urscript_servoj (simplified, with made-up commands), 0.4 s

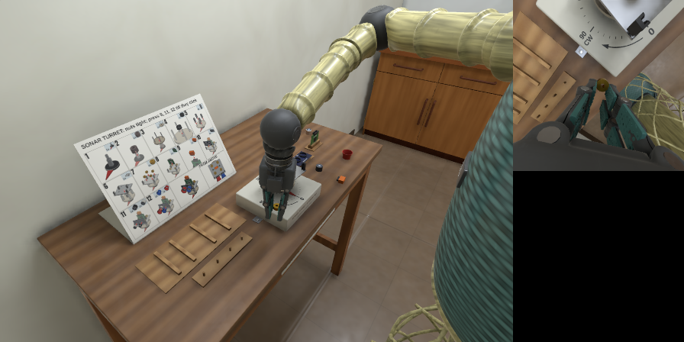R joints 84 39 72 126 73 75 158, 527 -57 114, 0 1 -100, -92 -38 -1, 17. Torso joints 840. Base. Camera 238 427 648, 47 -65 -59, -81 -58 0
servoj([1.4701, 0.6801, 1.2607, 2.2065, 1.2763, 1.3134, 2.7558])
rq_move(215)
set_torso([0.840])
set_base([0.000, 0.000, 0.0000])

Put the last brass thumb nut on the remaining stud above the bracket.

servoj([1.5999, 0.8493, 1.2980, 2.2696, 1.4204, 1.3622, 2.4256])
rq_move(255)
